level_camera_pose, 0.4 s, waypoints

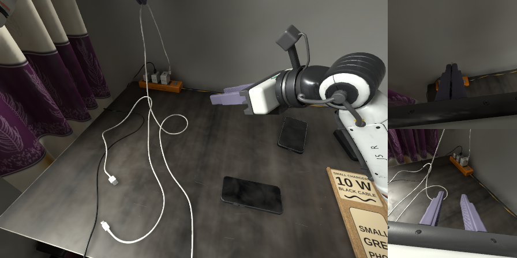R 74 261 393, -55 52 65, 77 1 64, 39. L -150 86 630, 23 63 74, 96 -1 -29, 1. Base. Head 5 44. Camera 436, 0 69 72, 100 0 0
R518565348445552565577501564039 L462522408523563574596499471001 B500500500 E500500

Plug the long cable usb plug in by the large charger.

R503563351439539569575500566039 L468514392544561566583499445000 E500499
